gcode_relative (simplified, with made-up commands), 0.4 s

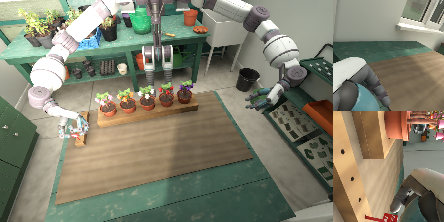R 817 -444 82, 78 13 -61, -14 99 4, 22, tips 25 29 133, 25 88 135, 9 54 93. L 690 486 109, -26 -71 -65, -94 34 0, 21, tips 21 -29 154, 22 -87 155, 9 -54 93. Base. Camera 1236 -17 733, -64 4 -76, 8 100 -1

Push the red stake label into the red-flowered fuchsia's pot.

T1 G91 G1 X1.7 Y-0.2 Z-1.2 A0.0 B0.0 C0.0 S9.7
T1 M100 (thumb) -0.1 9.5 0.0
T1 M100 (index) 1.0 -10.1 0.4
T1 M100 (middle) 0.0 0.0 1.8
T2 G91 G1 X0.0 Y0.0 Z0.0 A0.0 B0.0 C0.0 S21.1
